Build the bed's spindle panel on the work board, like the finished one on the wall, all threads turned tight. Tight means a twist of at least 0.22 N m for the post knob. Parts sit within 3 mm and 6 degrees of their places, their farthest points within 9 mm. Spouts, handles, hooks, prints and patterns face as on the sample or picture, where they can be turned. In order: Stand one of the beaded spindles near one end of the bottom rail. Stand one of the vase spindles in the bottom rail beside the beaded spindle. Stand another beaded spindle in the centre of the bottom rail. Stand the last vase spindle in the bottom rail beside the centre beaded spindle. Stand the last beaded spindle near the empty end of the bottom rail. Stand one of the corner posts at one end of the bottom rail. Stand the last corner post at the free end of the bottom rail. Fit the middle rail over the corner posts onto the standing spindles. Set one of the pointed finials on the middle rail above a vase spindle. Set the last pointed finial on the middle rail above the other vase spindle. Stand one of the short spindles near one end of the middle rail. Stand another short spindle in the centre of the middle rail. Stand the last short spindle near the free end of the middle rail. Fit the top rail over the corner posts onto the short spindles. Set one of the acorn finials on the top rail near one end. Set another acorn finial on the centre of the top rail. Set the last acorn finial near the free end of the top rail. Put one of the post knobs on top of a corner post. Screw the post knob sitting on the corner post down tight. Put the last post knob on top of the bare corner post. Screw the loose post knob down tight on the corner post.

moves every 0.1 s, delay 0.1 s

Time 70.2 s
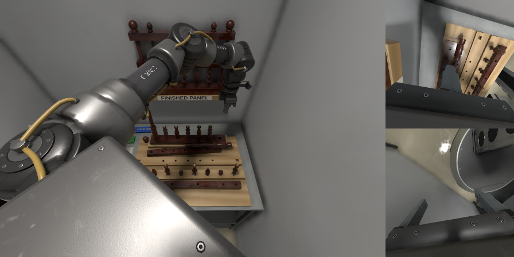C551 R550752175499600502423498564110e556629136 L542641393500600500501500400004e492550361 E539550

L491528482504501490500
L488536476506502486500
L487541471508502484500
L488541470508502483500e447530509
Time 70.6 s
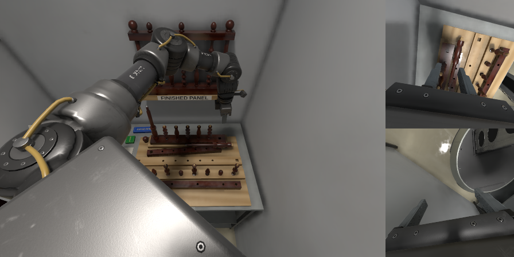C551 R550752175499600502423498564110e556629136 L538653386515599507499507400039e472558368 E539550

L489543472508502483500e453532504
L491546478507503484500
L492547486507502485500
L494546497506502486500
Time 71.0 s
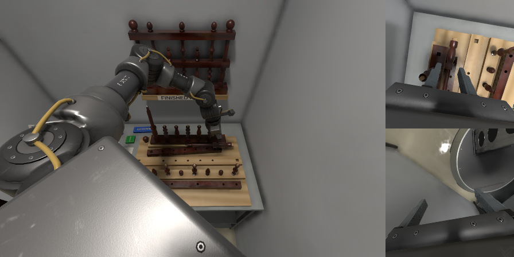C551 R550752175499600502423498564110e556629136 L534670376536592516499518402039e456572368 E539550

L496540505505502489500
L498534509505502492500
L501522507503501494500
L501510503
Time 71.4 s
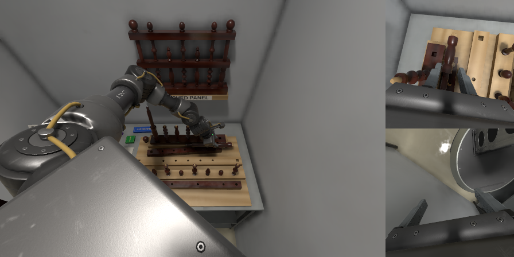C551 R550751175499600502423498564110e557629135 L533685377548585521500525403039e451584365 E539550

L501502502501500499500
L500500501
hold
hold
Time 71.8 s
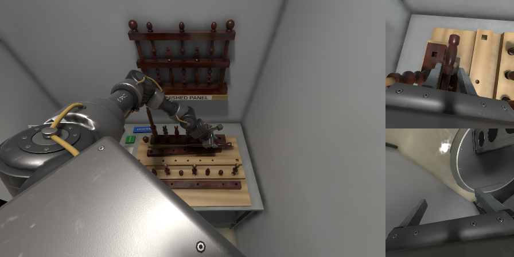C551 R550752175499600502423498564110e556629135 L533686378550584522500526403039e451585365 E539550

hold
hold
L501500500
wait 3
L500509502e506502499
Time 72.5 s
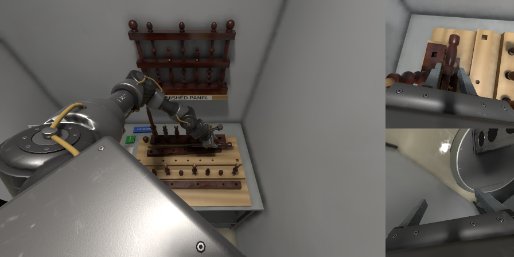C551 R550752175499600502423498564110e556629135 L533686378550584522500526403039e451585365 E539550

L500516504499499501500
L499519504
L500515504
L499513503
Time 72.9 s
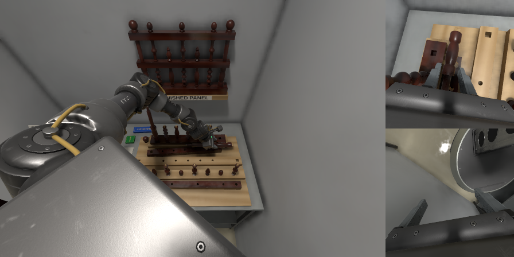C551 R550752175499600502423498564110e556629136 L533692379549584522501525403039e454589363 E539550

L500510503
L499507501
hold
hold
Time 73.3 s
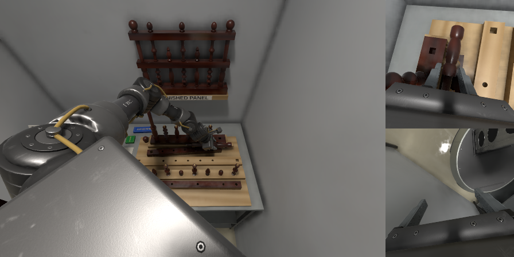C551 R550752175499600502423498564110e556629136 L533696380549584522501525403039e455591363 E539550

L500499500500500500461
hold
hold
hold
hold
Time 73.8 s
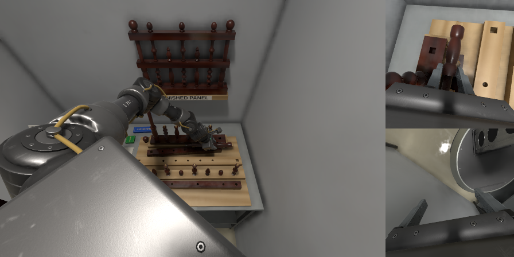C551 R550752175499600502423498564110e556629136 L533696380549584522501525403031e455591363 E539550

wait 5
L501499500
L501491498
L501482495
L500477494
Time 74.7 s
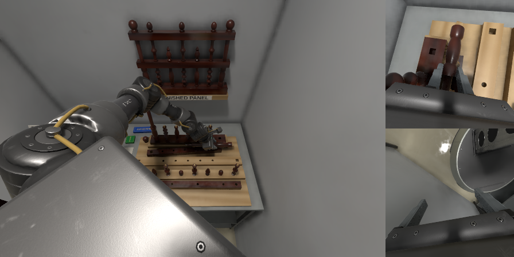C551 R550752175499600502423498564110e556629135 L533692379549584522501525403030e454589363 E539550

L499478494
L500485496
hold
hold
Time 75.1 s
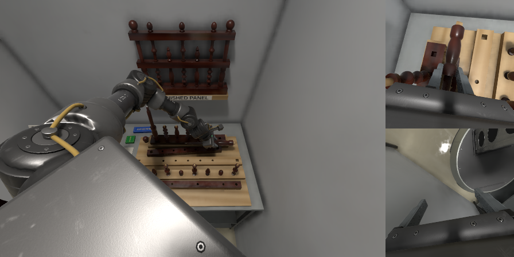C551 R550752175499600502423498564110e556629136 L533686377549584522501525403030e452585365 E539550

hold
L501496500504504505500
L501493500508508509500e517487504
L503489500510510512500
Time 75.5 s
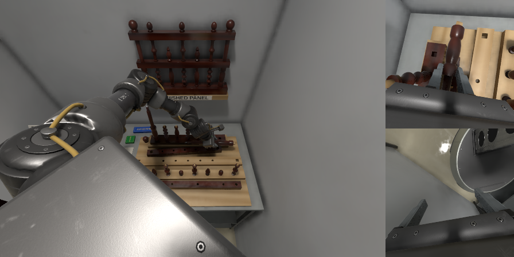C551 R550752175499600502423498564110e557629135 L534685378545586524494529405030e455583365 E539550

L502490500511510514500
L502489501511510515500
L502489500510511514500
L502489500510511514500
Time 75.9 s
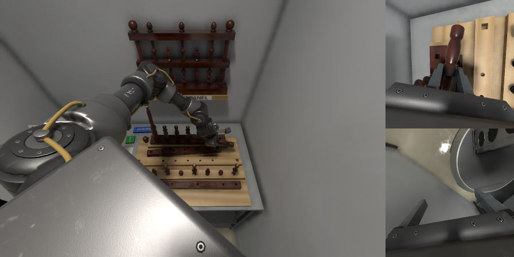C551 R550752175499600502423498564110e556629136 L534681378533589531474540412030e464577366 E539550

L502489500511511514500
L503488501511510514500
L503489501511510514500e533487495
L503489503511510514500e530491494
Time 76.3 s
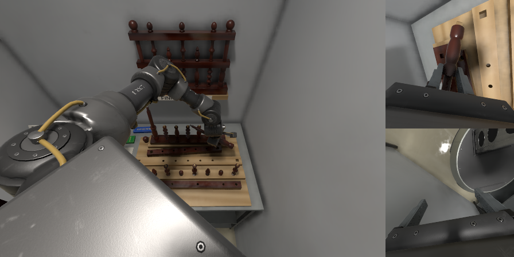C551 R550752175499600502423498564110e556629136 L535677378521589540454545424030e476572365 E539550

L503489503511511514500e525498493
L502490504511511514500e523501492
L503491504510511514500
L503491506511511514500
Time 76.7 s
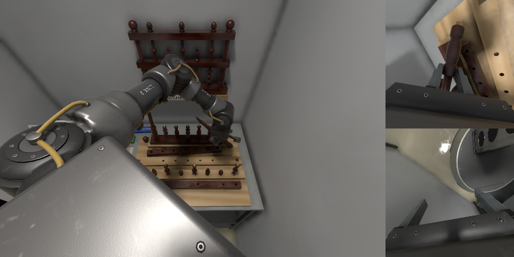C551 R550752175499600502423498564110e556629135 L536673380511585551434545439030e486571362 E539550

L504491507511510514500
L504492507511510514500e521506489
L504492508511510514500e518507490
L503493509511511514500
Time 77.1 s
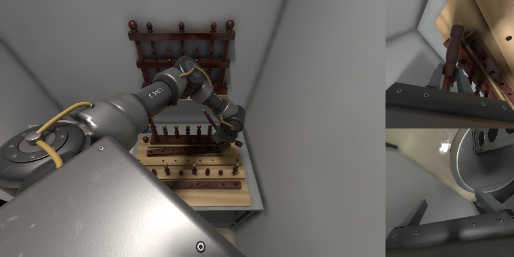C551 R550752175499600502423498564110e556629136 L538670383503578562418538456030e495572358 E539550

L503493510511511514500
L504493510511511514500
L505493510511511514500
L505494510510510513500
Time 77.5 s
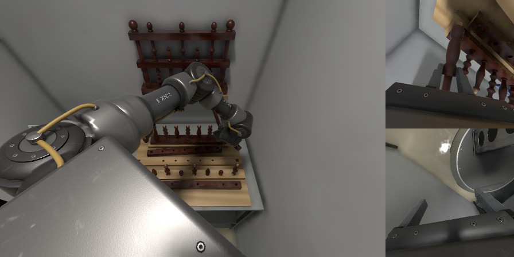C551 R550752175499600502423498564110e556629136 L539667387500568573407526475030e503573353 E539550

L504494511511510513500
L504495511511511514500e511510489
L504497510511511514500e507513491
L503501510510510513500e504516492
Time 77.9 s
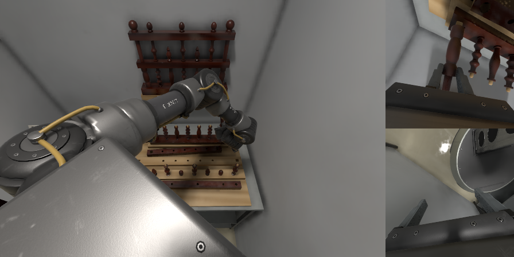C551 R550752175499600502423498564110e556629136 L541665391499556583401510492030e507577349 E539550

L502505509509509511500e502517493
L501504506506506507500e500511496
Le499506498
hold
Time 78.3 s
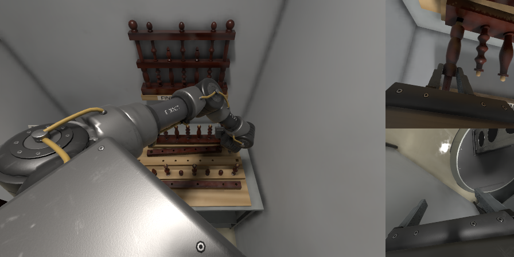C551 R550752175499600502423498564110e556629136 L542666393501549587400500501030e508582347 E539550

hold
hold
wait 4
L499503500
L499506500e497506500
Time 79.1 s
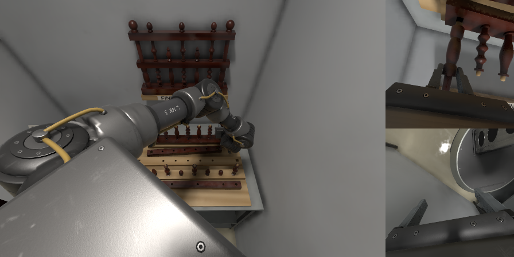C551 R550752175499600502423498564110e556629136 L542667393501549587400500501030e508582347 E539550

L499508500e495509500
L500507500e495509500
Le497505500
hold
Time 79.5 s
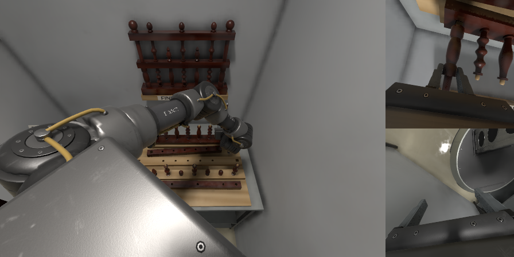C551 R550752175499600502423498564110e556629136 L542669394501549587400500501030e506585347 E539550

hold
L500505500
L500509500e496509499
L499513500e495512498
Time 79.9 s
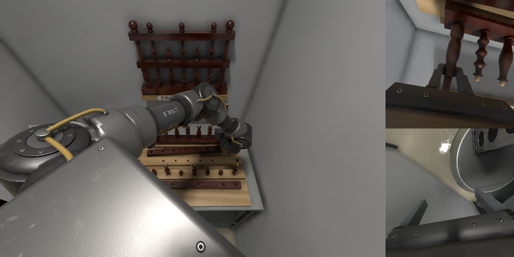C551 R550752175499600502423498564110e556629136 L542670394501548588400500501030e506586347 E539550

L499514501e495511499
L499513501
hold
hold
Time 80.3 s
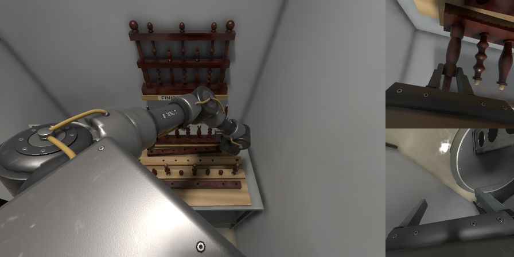C551 R550752176499600502423498564110e556629136 L542672394501547588400500501030e505588347 E539550

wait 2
L499510500
L499511500e496505500
L499511500e495506500
hold
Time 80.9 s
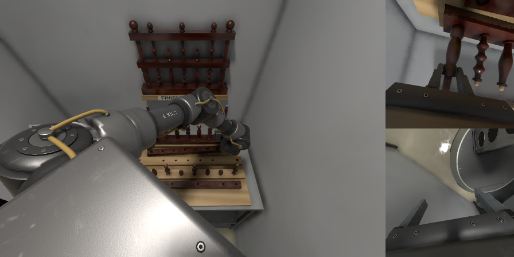C551 R550752176499600502423498564110e556629137 L542672394501547588400500501030e504590347 E539550

hold
L499506501
L499502501497500500511
L499501501
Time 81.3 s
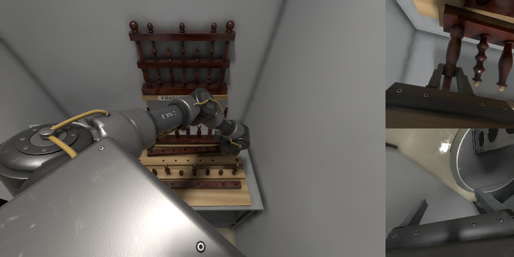C551 R550752176499600502423498564110e556629137 L542672394501547588400500501030e504590347 E539550

hold
hold
hold
hold
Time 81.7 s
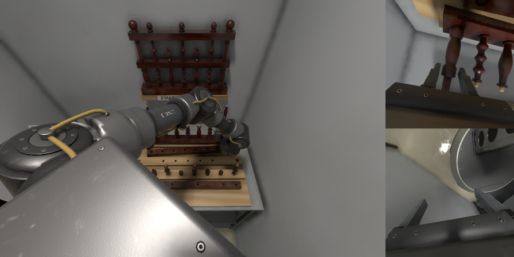C551 R550752175499600502423498564110e556629136 L542673394501549587400500501041e503589347 E539550

L500500497
L500500488
L499499479
L495498480500499500500
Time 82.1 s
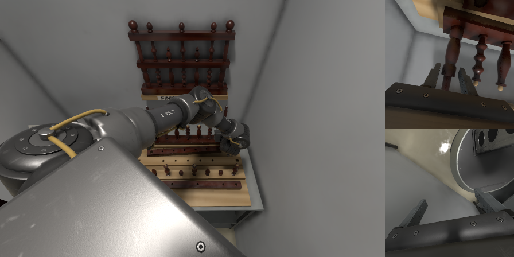C551 R550752175499600502423498564110e556629135 L541673391501549587400500501041e503590346 E539550

L492497486
L490498491
L492501489499501500500e506496498
L492501488e527480490
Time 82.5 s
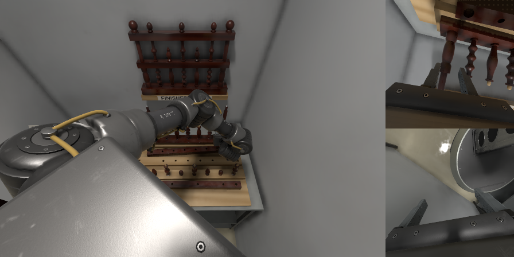C551 R550752175499600502423498564110e556629136 L538672385501549587400500500041e503591346 E539550

L483496495500500500500e530472490
L469493504501498501500e510479502
L466494512500498501500e491487513
L474498520e482491518
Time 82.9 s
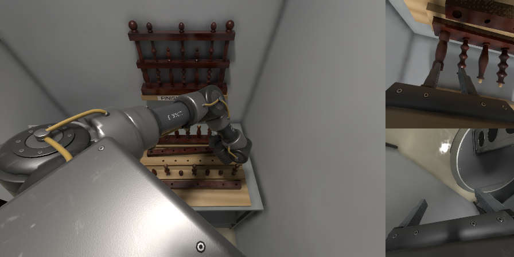C551 R550752175499600502423498564110e555629136 L530670384501549587400500501041e507583347 E539550

L487499527e479495517
L495501527e478497516
L500500519e483498512
L501499509
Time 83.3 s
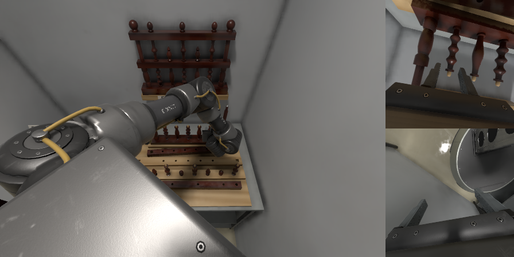C551 R550752175499600502423498564110e556629135 L525670393500550587400500500041e501582352 E539550

hold
hold
hold
L500500500500500500460
